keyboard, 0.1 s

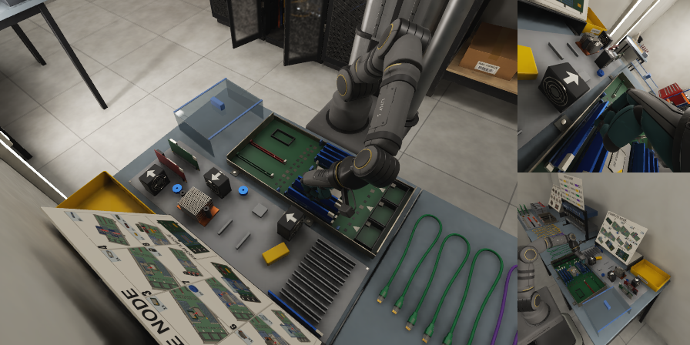R 99 636 372, 0 100 0, -83 0 56, 0, tips 18 37 68, 15 39 104, 5 37 62. Base. Camera 684, -4 81 58, 100 5 0

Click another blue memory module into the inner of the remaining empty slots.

> a1 s1
